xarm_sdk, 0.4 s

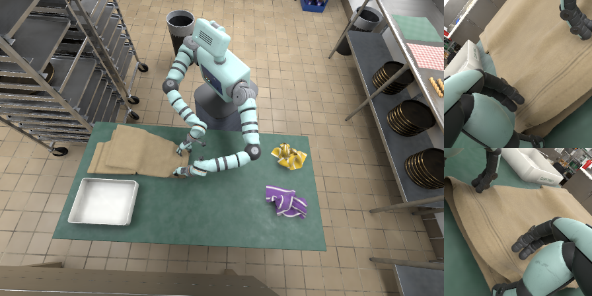R 485 202 25, 12 13 -98, 95 -30 8, 44, tips 13 11 104, 18 68 105, 3 68 105. L 577 300 25, 6 -6 -100, -71 70 -8, 44, tips 13 -11 104, 18 -68 105, 4 -68 105. Base. Camera 687 675 1147, -32 -29 -90, -76 64 7
right.set_servo_cartesian([485.0, 201.8, 25.5, 175.5, -9.1, 73.2])
right.set_gripper_position(468)
right.move_thumb(12.9, 11.0, 104.3)
right.move_index(17.9, 68.0, 105.3)
right.move_middle(3.5, 67.9, 105.1)
left.set_servo_cartesian([576.8, 300.0, 25.0, -175.4, 0.0, -134.3])
left.set_gripper_position(466)
left.move_thumb(12.8, -11.0, 104.5)
left.move_index(17.7, -67.9, 105.4)
left.move_middle(3.5, -67.6, 104.9)
base.move(0.0, 0.0, 0.0)

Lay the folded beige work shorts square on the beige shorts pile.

right.set_servo_cartesian([485.7, 197.0, 26.8, 176.1, -8.9, 72.7])
right.set_gripper_position(458)
right.move_thumb(12.8, 10.6, 104.5)
right.move_index(17.5, 67.2, 105.6)
right.move_middle(3.5, 67.8, 105.1)
left.set_servo_cartesian([579.9, 297.8, 25.7, -175.6, 0.0, -134.2])
left.set_gripper_position(463)
left.move_thumb(13.0, -10.6, 104.3)
left.move_index(17.8, -67.6, 105.5)
left.move_middle(3.5, -67.5, 104.8)
